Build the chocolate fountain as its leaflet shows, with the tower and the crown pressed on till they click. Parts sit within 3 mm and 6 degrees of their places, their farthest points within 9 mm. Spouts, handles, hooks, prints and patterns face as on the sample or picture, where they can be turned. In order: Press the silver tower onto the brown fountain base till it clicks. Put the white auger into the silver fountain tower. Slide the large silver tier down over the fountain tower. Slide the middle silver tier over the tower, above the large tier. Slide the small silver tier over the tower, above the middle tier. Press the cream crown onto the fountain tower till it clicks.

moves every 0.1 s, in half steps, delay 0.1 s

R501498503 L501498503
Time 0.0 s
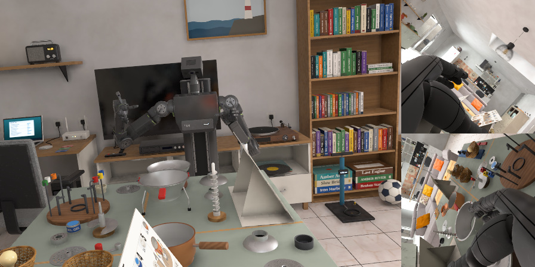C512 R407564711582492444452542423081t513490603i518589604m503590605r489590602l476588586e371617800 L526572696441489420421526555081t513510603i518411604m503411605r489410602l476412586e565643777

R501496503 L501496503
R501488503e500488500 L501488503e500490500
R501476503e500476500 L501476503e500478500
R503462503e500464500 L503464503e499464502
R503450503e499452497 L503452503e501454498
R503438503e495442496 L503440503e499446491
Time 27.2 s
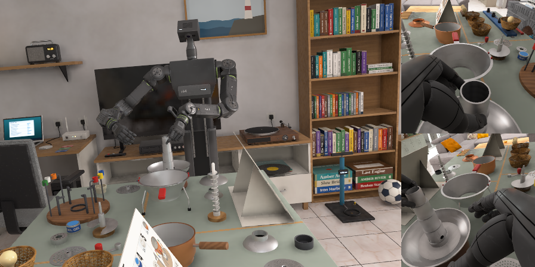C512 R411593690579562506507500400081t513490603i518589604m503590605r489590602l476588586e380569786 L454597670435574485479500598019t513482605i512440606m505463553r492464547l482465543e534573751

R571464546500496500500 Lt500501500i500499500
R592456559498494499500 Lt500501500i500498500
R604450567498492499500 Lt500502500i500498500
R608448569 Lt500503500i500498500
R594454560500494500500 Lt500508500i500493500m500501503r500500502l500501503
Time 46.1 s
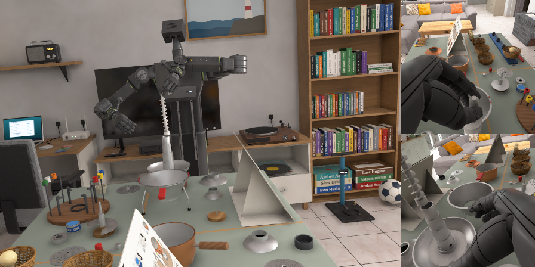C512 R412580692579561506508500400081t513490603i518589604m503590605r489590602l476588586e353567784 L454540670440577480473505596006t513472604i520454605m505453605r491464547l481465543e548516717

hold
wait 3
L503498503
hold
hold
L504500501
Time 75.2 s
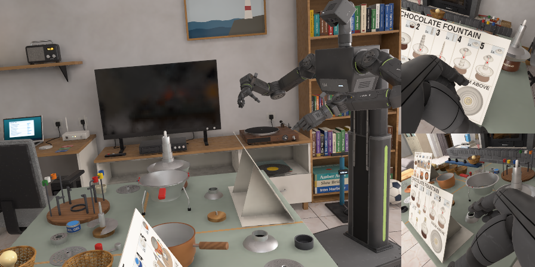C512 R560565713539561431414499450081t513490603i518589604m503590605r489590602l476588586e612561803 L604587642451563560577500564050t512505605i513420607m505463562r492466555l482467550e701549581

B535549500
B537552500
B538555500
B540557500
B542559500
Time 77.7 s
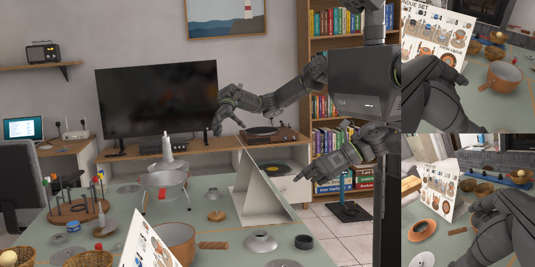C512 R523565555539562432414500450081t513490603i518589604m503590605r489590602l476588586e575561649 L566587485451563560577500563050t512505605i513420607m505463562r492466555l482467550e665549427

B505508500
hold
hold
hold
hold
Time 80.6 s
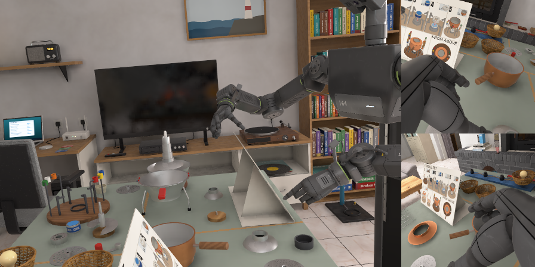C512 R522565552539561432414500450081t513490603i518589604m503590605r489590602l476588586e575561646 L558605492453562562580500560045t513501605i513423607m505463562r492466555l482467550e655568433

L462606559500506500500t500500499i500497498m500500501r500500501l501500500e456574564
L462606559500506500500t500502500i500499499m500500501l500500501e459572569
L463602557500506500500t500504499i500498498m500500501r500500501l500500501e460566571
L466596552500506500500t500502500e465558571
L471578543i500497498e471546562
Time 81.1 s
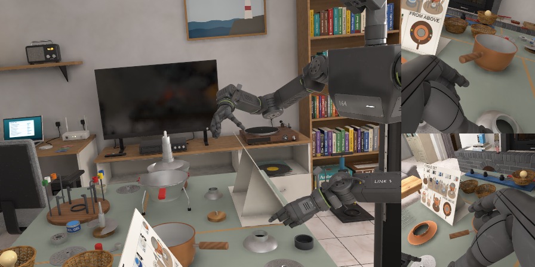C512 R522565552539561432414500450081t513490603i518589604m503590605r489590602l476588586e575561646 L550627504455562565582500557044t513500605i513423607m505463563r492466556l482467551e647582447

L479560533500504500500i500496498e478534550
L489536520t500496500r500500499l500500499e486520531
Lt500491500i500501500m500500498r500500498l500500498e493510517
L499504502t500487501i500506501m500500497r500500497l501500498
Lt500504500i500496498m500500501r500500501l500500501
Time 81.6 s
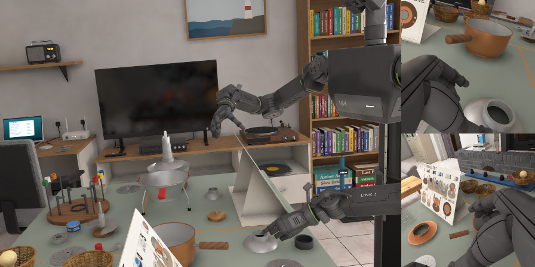C512 R522565553539561432414500450081t513490603i518589604m503590605r489590602l476588586e575561646 L547636509457562566584500555038t513495605i513425607m505463561r492466555l482467549e644586454

Li500493498m500500502r500500501l500500501
Lt500509499
Li500495498
Li500496498
Li500496498
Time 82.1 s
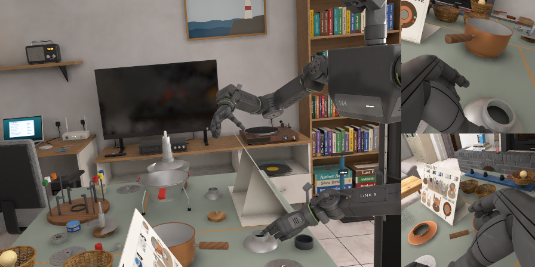C512 R522565553539561432414500450081t513490603i518589604m503590605r489590602l476588586e575561646 L546637509457562566584500555045t513500604i513423607m505463563r492466555l482467550e644586454

L502502501t500496500m500500499
L494512513t500491501i500501500m500500498r500500498l500500498
L483524526501500503500t500487501i500506501m500500497l501500498
L474538542t500503500i500496498m500500501r500500501l500500501e474528555
L469546551i500493498e468530567
L472544548500498500500t500509499i500492497
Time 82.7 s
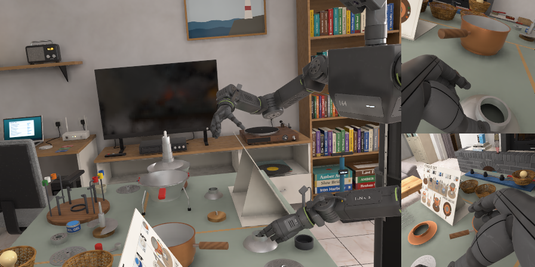C512 R522565553539561432414500450081t513490603i518589604m503590605r489590602l476588586e575561646 L543642515456561566584501555040t513496605i513425607m505463562r492467555l482467550e641590461

L478534537i500495498
L486522523i500496498
L494512513t500498500i500496498
L498506508t500494500i500492498
hold
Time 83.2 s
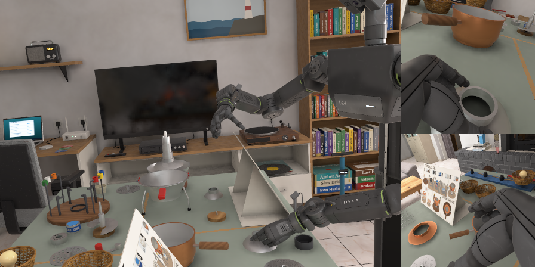C512 R522565553539561432414500450081t513490603i518589604m503590605r489590602l476588586e575561646 L539647520456561566583500555043t513498604i513422607m505463563r492466556l482467551e638593469

Lt500495500
Lt500496500
Lt500496500
Lt500496500i500497499
Lt500497500
Lt500497500
hold
Lt500502500
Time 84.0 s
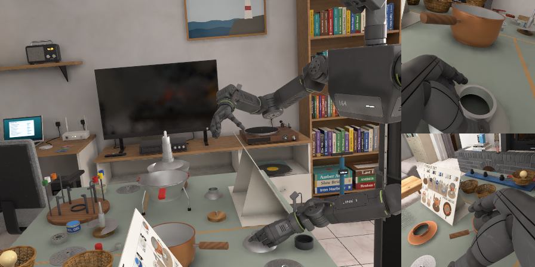C512 R522565553539561432414500450081t513490603i518589604m503590605r489590602l476588586e575561646 L539647520456561566583500555037t513490604i513418606m505463563r492466556l482467551e638593469

Lt500498500i500502500m500500499r500500499l501500499
Lt501493500i500507502m500500497r500500498l501500498
Lt501489499i500510502r500500497
Lm500500497l501500498
Lt500492499i500506500m500500497r500500498l500500498
Li500506500r500500498l500500498
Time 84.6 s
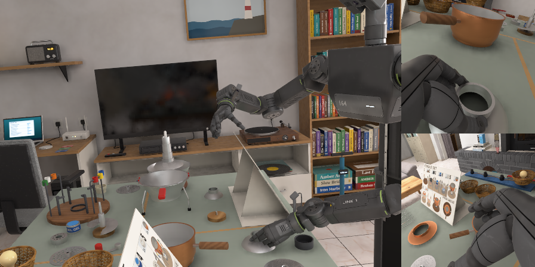C512 R522565553539561432414500450081t513490603i518589604m503590605r489590602l476588586e575561646 L539647520456561566583500555028t513485604i513425607m505463559r492466553l483467548e638593470

Lt500493499i500506500m500500497r500500498l500500498
Lt501492499i501507500r500500498l500500498
Lt501491499i501508500m500500498r500500498
Lm500500498r500500498l500499498
Li500508500m500500498r500500498
Lt500491498i500509499m500500498r500499498l500499498
Lm500499498
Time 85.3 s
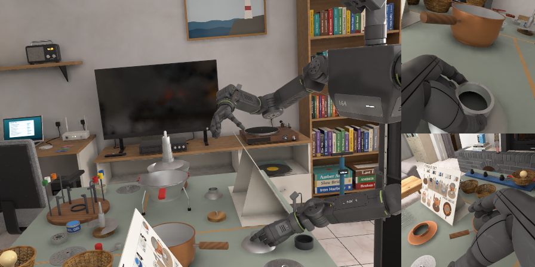C512 R522565553539561432414500450081t513490603i518589604m503590605r489590602l476588586e575561646 L539647520456561566583500555027t513484604i513425607m505463554r492467549l482466544e638593469

hold
Lt500489498i501511500r499499499l500499499
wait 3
Li501512500r500499500
hold
hold
L501482498
L503468499
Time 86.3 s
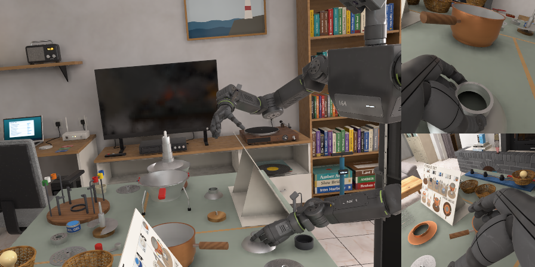C512 R522565553539561432414500450081t513490603i518589604m503590605r489590602l476588586e575561646 L539647520456561566583500555027t512483604i512425606m505462553r491464547l482465543e638593469

L503454497
L506448494
L509442484e498478453
L515434473502498501500e503472444
L523418455e513462428
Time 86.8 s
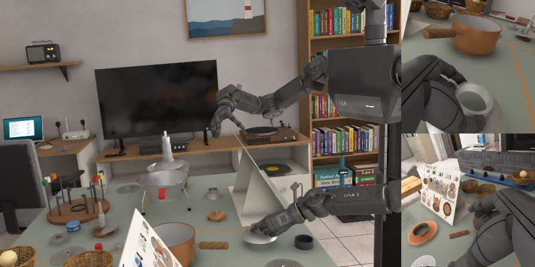C512 R522565553539561432414500450081t513490603i518589604m503590605r489590602l476588586e575561646 L540636518456561565583500556027t512483604i512425606m505462553r491464547l482465543e638589461

L530404438502496501500e523452417
L536392428500494500500t503489498e529442411
L539388424500494500500e533436410
L540386422502494501500e534430414
L538384422501494503500e537424417
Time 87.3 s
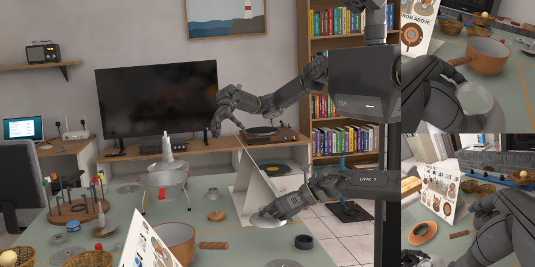C512 R522565552539561432414500450081t513490603i518589604m503590605r489590602l476588586e575561646 L546616504453561564581500559027t513483604i512425606m505462552r491464547l482465543e644578444

L538384422501494503500
L538384422
L540386422502496501500
L540384421500494500500
L540384421500494500500
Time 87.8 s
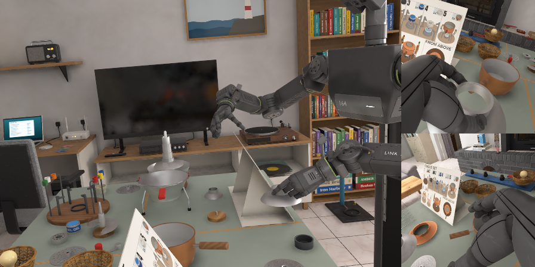C512 R522565552539561432414500450081t513490603i518589604m503590605r489590602l476588586e575561646 L554593489450561562578500562027t513483604i512425606m505462552r491464547l482465543e653561429

L538384422500494500500
L537386424502494501500
L536392428502494501500t500488498
L530408438
L523430455501496503500
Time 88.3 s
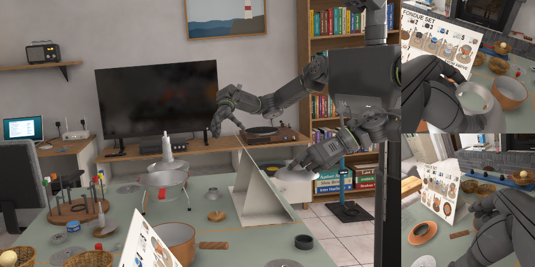C512 R522565552539561432414500450081t513490603i518589604m503590605r489590602l476588586e575561646 L561571473448560560575499566027t512483604i512425606m505462552r491464547l482465543e665540422

L515456473
hold
hold
hold
hold
hold
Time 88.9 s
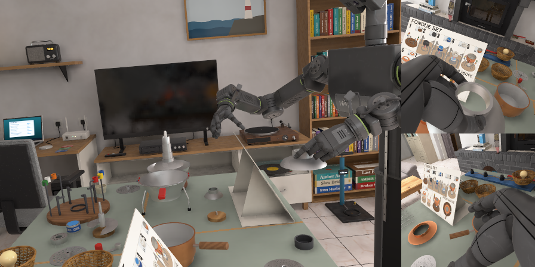C512 R522565552539561432414500450081t513490603i518589604m503590605r489590602l476588586e575561646 L563566470447560560575500567027t512483604i512425606m505462552r491464547l482465543e669536422

hold
L502500501
hold
Lt503488498
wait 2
B499499500
B497497501
L503498503 B494494503
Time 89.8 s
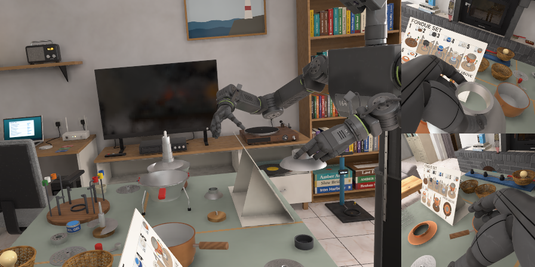C512 R522565552539561432414500450081t513490603i518589604m503590605r489590602l476588586e575561647 L563566470447560560575499567027t513483604i512425606m505462552r491464547l482465543e669536422

B491491505
B488488507
B485485509
B482481510
L501498503 B479478512
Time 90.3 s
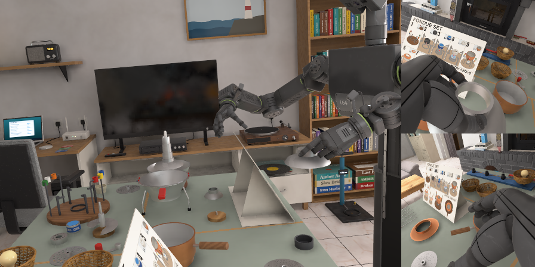C512 R526565557541562433415500448081t513490603i518589604m503590605r489590602l476588586e576561654 L568566476445560559573499568027t513483604i512425606m505462552r491464547l482465543e676536432

B477475513
B474473515
B471470516
B468467518
B466464519
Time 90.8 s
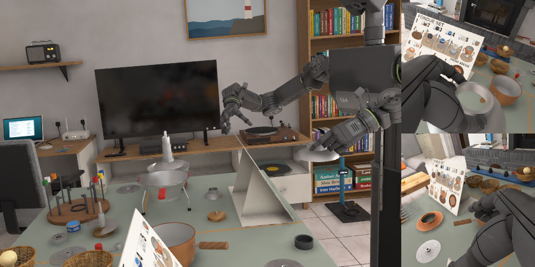C512 R532565569545562435418500443081t513490603i518589604m503590605r489590602l476588586e578561668 L579566490442560556569499572027t513483604i512425606m505462552r491464547l482465543e690536453

B464462520
B462459521
Lt500488497 B460457523
B458455524
B456453525
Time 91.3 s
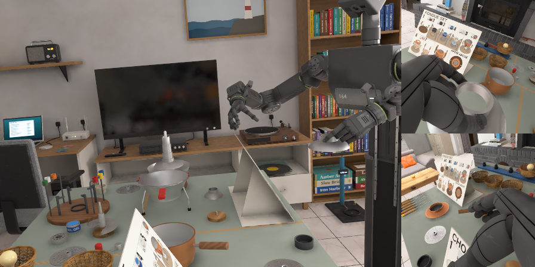C512 R542565587550561439422500437081t513490603i518589604m503590605r489590602l476588586e579561690 L594566511438560551563499577027t512483604i512425606m505462552r491464547l482465543e709536484

B454451526
B452450527
B451449527
B451447528
B450446529
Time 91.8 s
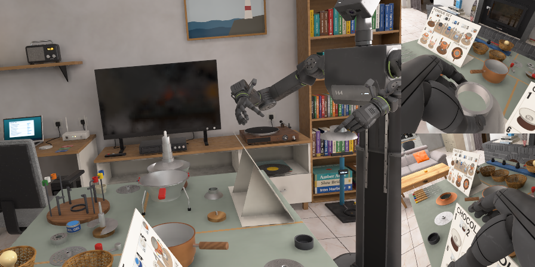C512 R552565610555562444429500430081t513490603i518589604m503590605r489590602l476588586e578561717 L611566540433560545556500583027t512483604i512425606m505462552r491464547l482465543e728536525

B449445529
B448444529
Lt503488498 B447444530
B447443530
B447443530
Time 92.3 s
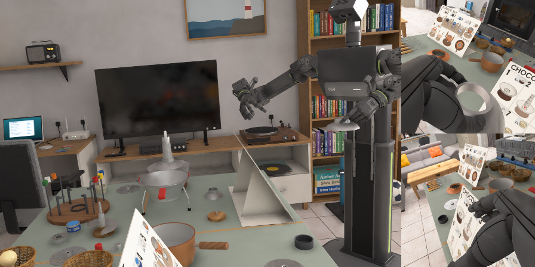C512 R559565636561561450437500422081t513490603i518589604m503590605r489590602l476588586e574561746 L626566574429560537546500589027t512483604i512425606m505462552r491464547l482465543e744536571

B447443530
B447444530
B448444530
B449444530
B449445529
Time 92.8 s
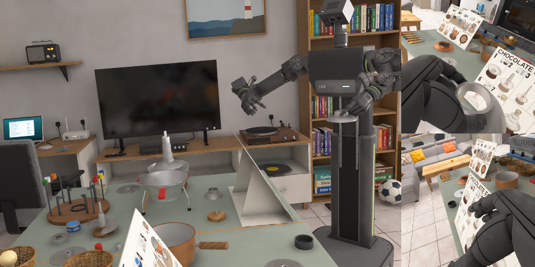C512 R564565664566561457446500416081t513490603i518589604m503590605r489590602l476588586e567561774 L638566609425560529536500593027t513483604i512425606m505462552r491464547l482465543e755536620

B449446528
B451448528
B452449527
B453450526
B455452525
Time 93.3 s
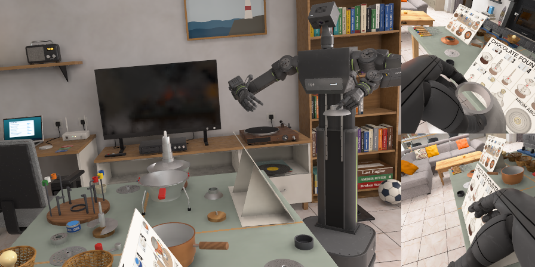C512 R566565691570561464455500411081t513490603i518589604m503590605r489590602l476588586e558561800 L645566644423560521526500597027t513483604i512425606m505462552r491464547l482465543e760536665

B457454525
B458456524
B460458523
B463460521
B465463520
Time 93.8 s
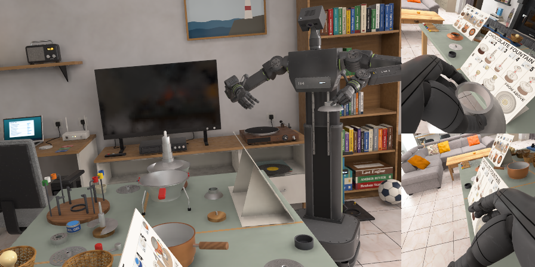C512 R566565713573561471463500407081t513490603i518589604m503590605r489590602l476588586e548561820 L648566673421560514518500598027t513483604i512425606m505462552r491464547l482465543e761536704

Lt500488498 B467465518
B469468517
B472470516
B475474515
B477477513
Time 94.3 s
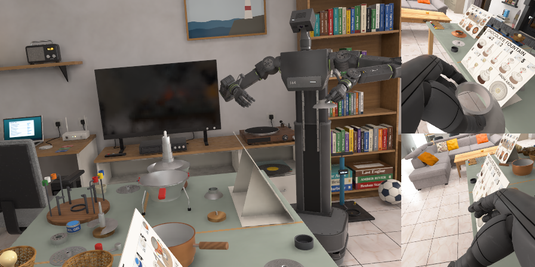C512 R564565729575561475469500405081t513490603i518589604m503590605r489590602l476588586e540561835 L649566695420560509511500599027t512483604i512425606m505462552r491464547l482465543e760536732

B480480511
B483482509
B486485507
B489488506
B492492505
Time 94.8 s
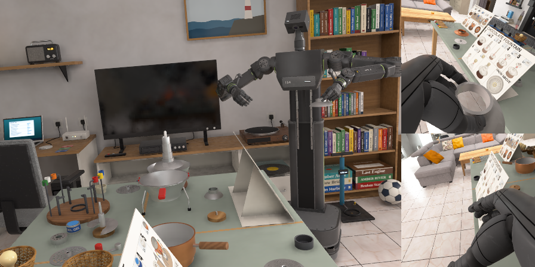C512 R562565738576561478473500404081t513490603i518589604m503590605r489590602l476588586e535561843 L648566707420560506508500600027t512483604i512425606m505462552r491464547l482465543e758536747

B495495503
Lt503488498
B501497501
B504493502
B507487503
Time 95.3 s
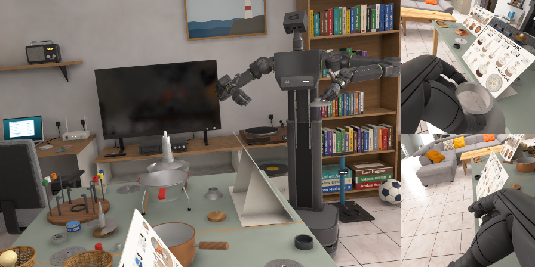C512 R562565740576562479473500404081t513490603i518589604m503590605r489590602l476588586e533561843 L649566709420560506507500600027t513483604i512425606m505462552r491464547l482465543e757536749

B510481504
B512475505
B515470506
B517466507
B520462508
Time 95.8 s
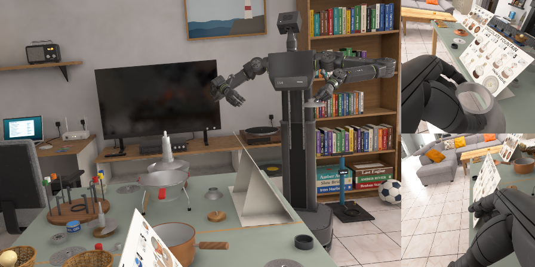C512 R550565737576561480475500403081t513490603i518589604m503590605r489590602l476588586e517561840 L637566708420560504505500600027t513483604i512425606m505462552r491464547l482465543e743536750

B522457509
B524453510
B525449511
B527446512
B529443512
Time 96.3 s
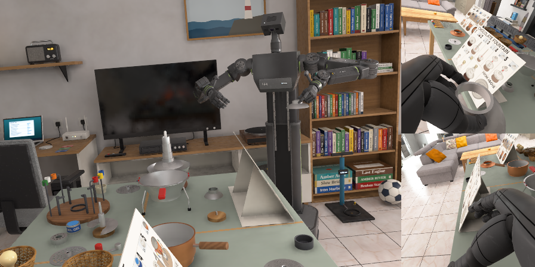C512 R526565732577562483479500402081t513490603i518589604m503590605r489590602l476588586e489561833 L614566706420560501501499600027t513483604i512425606m505462552r491464547l482465543e718536752

B531440513
B532438513
B533436514
B534435514
B535433515
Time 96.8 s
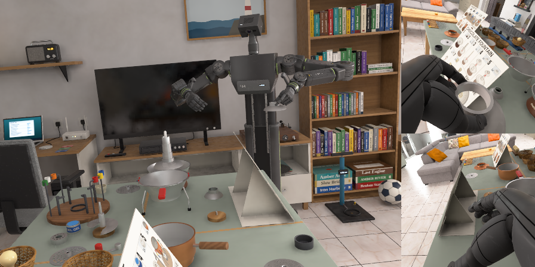C512 R494565723578561487484500401081t513490603i518589604m503590605r489590602l476588586e452561822 L583566701420560497496499600027t513483604i512425606m505462552r491464547l482465543e685536752

B535433515
B534433514
B534433514
Lt500488497 B534433514
B534434514
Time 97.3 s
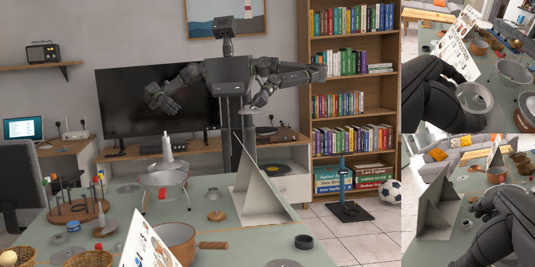C512 R460565712578561491489500401081t513490603i518589604m503590605r489590602l476588586e412561808 L550566695420560493491500600027t513483604i512425606m505462552r491464547l482465543e649536751

B533436514
B532438514
B530441513
B529444512
B527447511
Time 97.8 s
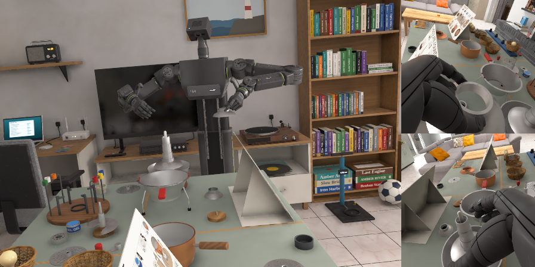C512 R429565699579561495494500400081t513490603i518589604m503590605r489590602l476588586e377561794 L520566687421560489486500599027t512483604i513425606m505462552r491464547l482465543e617536748

B526450511
B524453510
Lt503488498 B522457509
B519462508
B516467507
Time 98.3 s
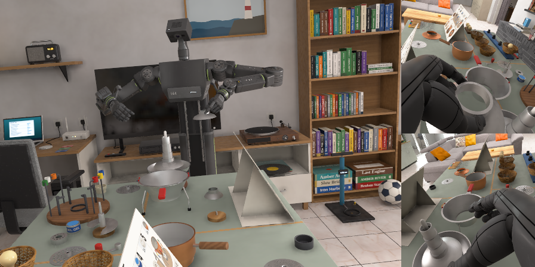C512 R406565689579561498498500400081t513490603i518589604m503590605r489590602l476588586e352561782 L497566680421560486482500598027t512483604i512425606m505462552r491464547l482465543e593536745

B514472506
B512477505
B509482504
B506487503
B504493502
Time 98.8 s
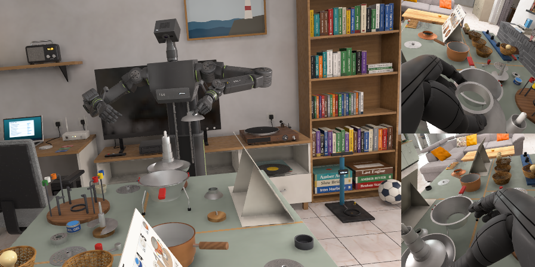C512 R395565683579561499500500400081t513490603i518589604m503590605r489590602l476588586e340561776 L486566677421560485481499598027t513483604i512425606m505462552r491464547l482465543e581536744

hold
hold
hold
hold
hold
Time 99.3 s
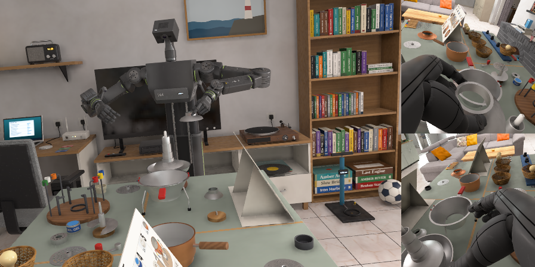C512 R394565683579562500500500400081t513490603i518589604m503590605r489590602l476588586e340561776 L486566676421560484480500598027t513483604i512425606m505462552r491464547l482465543e581536743

R511510512 L479502500500498500500
R527520521500502500500 L457506497500496500500
R549536537500504500500 L427512493500492500500
R562550548500506500500 L404516490500490500500
R573558555500508500500 L396516489500490500500
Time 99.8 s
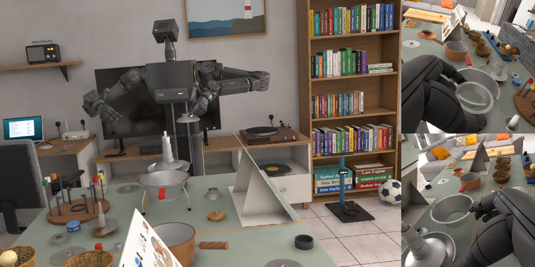C512 R399569686579562498498500400081t513490603i518589604m503590605r489590602l476588586e340563780 L478568675422560483478499598027t513483604i512425606m505462552r491464547l482465543e574546735

R573558555 L396512489
R564548550501506498500 L404508490498494499500e409564431
R550538539 L412506493
R532522525 L432512495
L453522497
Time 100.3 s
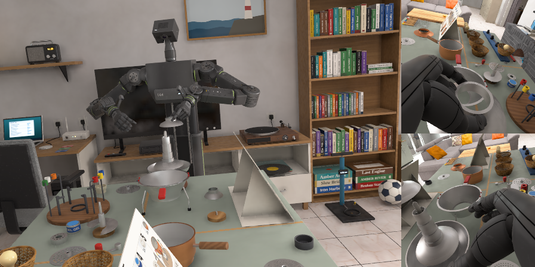C512 R412579696579561495494500400081t513490603i518589604m503590605r489590602l476588586e343567786 L458570672423560479473500596027t513483604i512425606m505462552r491464547l482465543e557560721

L475534498
L489542501
L497548501t500488498
L499552502
L501550503
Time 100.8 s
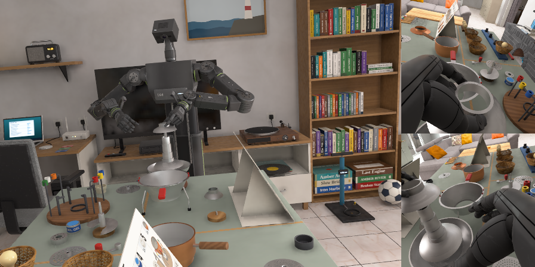C512 R413580696579561495494500400081t513490603i518589604m503590605r489590602l476588586e343568786 L453578672423560478473500596027t512483604i512425606m505462552r491464547l482465543e553565722

L501548503e500514513
L501532503
hold
hold
hold
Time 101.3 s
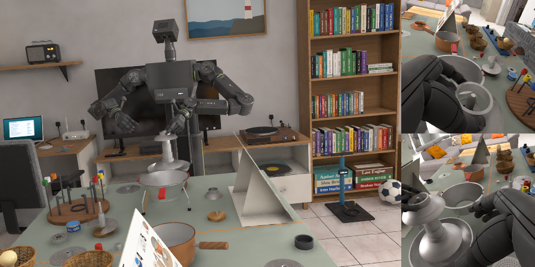C512 R413580696579561495494500400081t513490603i518589604m503590605r489590602l476588586e343568786 L453586672423560479473500596027t511483604i512425606m505462552r491464547l482465543e553567724

hold
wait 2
R501500503 L501496503t503488498
hold
hold
R501500503
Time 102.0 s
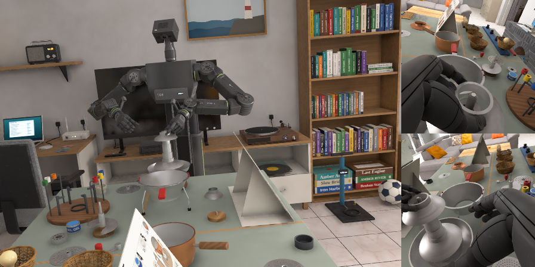C512 R413580696579561495494500400081t513490603i518589604m503590605r489590602l476588586e343568786 L453586672423560479473500596027t513483604i512425606m505462552r491464547l482465543e553567724

hold
hold
L504502501501500503500
L506506502503500505500
L506520502
L504532501
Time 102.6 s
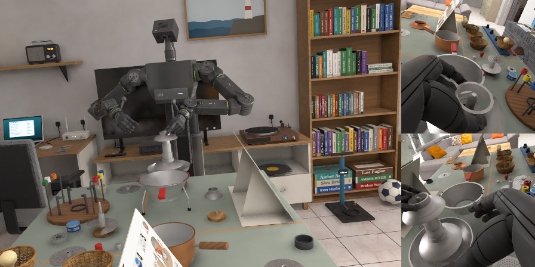C512 R413580696579561495494500400081t513490603i518589604m503590605r489590602l476588586e343568786 L454586671422559479473499596027t513483604i512425606m505462552r491464547l482465543e554567725

L503542503
L501546503
L501548504
L501550503
L501550503
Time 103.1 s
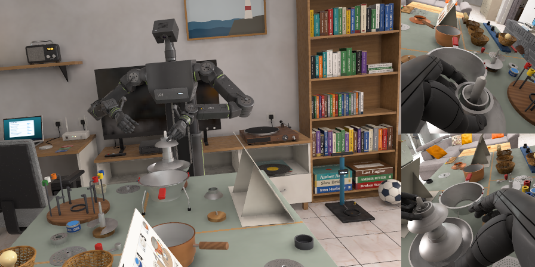C512 R413580696579561495494500400081t513490603i518589604m503590605r489590602l476588586e343568786 L454595672422558479473498596027t513483604i512425606m505462552r491464547l482465543e553571728

L501548503e494514511
L503546503
L501540503t501491498i501509500
L501532503t500497499i500503500
L501520503t500501500i500499500
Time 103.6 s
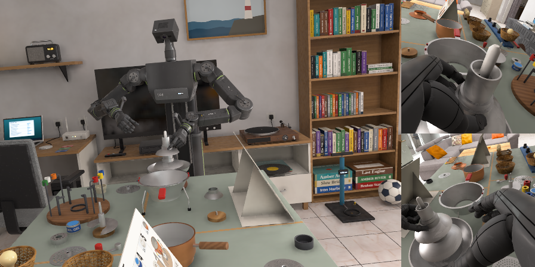C512 R413580696579561495494500400081t513490603i518589604m503590605r489590602l476588586e343568786 L454605672422558479473498596027t513483604i513425606m505462552r491464547l482465543e552575731

Lt500501500i500499500
Lt500502500i500498500
Lt500502500i500498500
Lt500507500i500494500m500500502r500500501l500501501
Lt500515501i500492500m500501505r500501504
Li500495500r500501503l500501503
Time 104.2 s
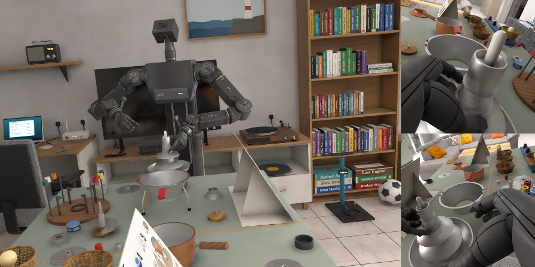C512 R413580696579561495494500400081t513490603i518589604m503590605r489590602l476588586e343568786 L454607672422559479473498596036t512489604i512419606m505462553r492464548l482465543e552575731

Lt500510500i501500500m500500505r500501505
L511496504i500503500m500500505r500501504l501501505
L530488510i500504500r500501504
L556480516m500501503r500500502l500500503
L575474520500498500500r500500502l500500501
